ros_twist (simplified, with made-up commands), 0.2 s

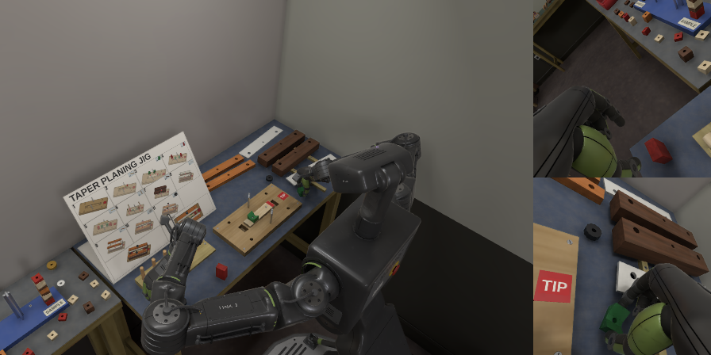R 422 -341 22, 0 0 -100, 89 -46 0, 18, tips 15 22 124, 15 67 125, 6 44 74, -10 41 66, -21 39 59. L 397 369 137, 0 -1 -100, -11 -99 1, 28, tips 15 -17 124, 15 -76 125, 6 -44 74, -9 -40 65, -22 -39 59. Base. Camera -189 710 1204, 44 -58 -68, -75 -65 7

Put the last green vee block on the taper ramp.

right_twist: {linear: {x: 0.011, y: 0.045, z: 0.077}, angular: {x: 0.00, y: 0.01, z: 0.13}}
right_gripper: {position: 0.003}
right_thumb: {thumb_x: 0.000, thumb_y: 0.025, thumb_z: -0.009}
right_index: {index_x: 0.005, index_y: -0.022, index_z: -0.010}
right_middle: {middle_x: 0.000, middle_y: 0.000, middle_z: -0.005}
right_ring: {ring_x: 0.000, ring_y: 0.000, ring_z: -0.005}
right_little: {little_x: 0.000, little_y: 0.000, little_z: -0.012}
left_twist: {linear: {x: 0.000, y: 0.000, z: 0.000}, angular: {x: 0.00, y: 0.00, z: 0.00}}
left_gripper: {position: 0.028}
left_thumb: {thumb_x: 0.000, thumb_y: 0.000, thumb_z: 0.000}
left_index: {index_x: 0.000, index_y: 0.000, index_z: 0.000}
left_middle: {middle_x: 0.000, middle_y: 0.000, middle_z: 0.000}
left_ring: {ring_x: 0.000, ring_y: 0.000, ring_z: 0.000}
left_little: {little_x: 0.000, little_y: 0.000, little_z: 0.000}
cmd_vel: {linear: {x: 0.000, y: 0.000}, angular: {z: 0.00}}
